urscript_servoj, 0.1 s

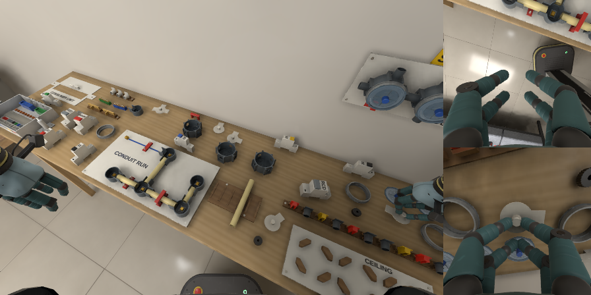R joints 78 95 -106 89 92 -61 -60, 336 -568 898, 0 0 -100, 59 80 0, 8, tips 19 -13 130, 19 12 130, -19 6 130, -19 -5 130. L joints 71 108 -70 134 -85 86 -72, 301 392 1064, 0 0 -100, -15 -99 0, 23, tips 19 19 131, 19 -19 131, -19 -19 131, -19 19 131. Torso joints 783. Base. Head 0 52. Camera 126 0 1476, 61 0 -79, 0 -100 0
servoj([1.3585, 1.6577, -1.8558, 1.5588, 1.6010, -1.0713, -1.0439]) # right
rq_move(236) # right
set_thumb([0.019, -0.013, 0.130]) # right
set_index([0.019, 0.012, 0.130]) # right
set_middle([-0.019, 0.006, 0.130]) # right
set_ring([-0.019, -0.005, 0.130]) # right
servoj([1.2314, 1.8887, -1.2285, 2.3451, -1.4867, 1.5093, -1.2492]) # left
rq_move(203) # left
set_thumb([0.019, 0.019, 0.131]) # left
set_index([0.019, -0.019, 0.131]) # left
set_middle([-0.019, -0.019, 0.131]) # left
set_ring([-0.019, 0.019, 0.131]) # left
set_torso([0.783])
set_base([0.000, 0.000, 0.0000])
set_head([-0.0014, 0.9087])

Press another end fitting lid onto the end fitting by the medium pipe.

servoj([1.4557, 1.7469, -1.7889, 1.6705, 1.5614, -1.2383, -1.0108]) # right
rq_move(255) # right
set_thumb([0.019, -0.001, 0.125]) # right
set_index([0.019, -0.006, 0.122]) # right
set_middle([-0.019, -0.011, 0.121]) # right
set_ring([-0.019, 0.012, 0.120]) # right
servoj([1.2039, 1.6603, -1.2043, 2.4595, -1.5531, 1.5454, -1.2130]) # left
set_thumb([0.019, 0.019, 0.132]) # left
set_index([0.019, -0.020, 0.131]) # left
set_middle([-0.019, -0.019, 0.132]) # left
set_ring([-0.019, 0.019, 0.132]) # left
set_torso([0.781])
set_base([0.000, 0.000, 0.0001])
